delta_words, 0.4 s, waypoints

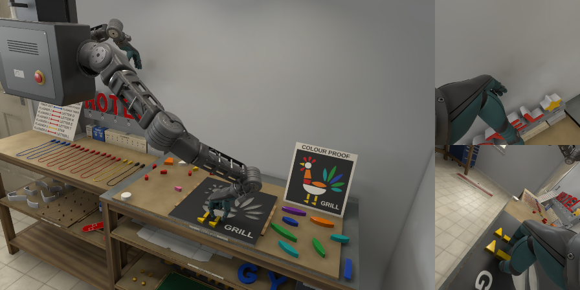R 50 696 946, -3 100 2, -91 -3 42, 15, tips 15 25 124, 15 66 125, 7 44 64, -10 43 57. L -442 256 1621, 0 100 0, -41 0 -91, 96, tips 15 12 123, 21 -106 124, 4 -106 125, -13 -107 122. Base. Camera 737, 3 38 92, 100 -7 0

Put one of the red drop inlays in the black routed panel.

R left 4 up 17 away 4 cw 1 open 8t500495500i500508499m499499509r500498508 L right 0 B500500500
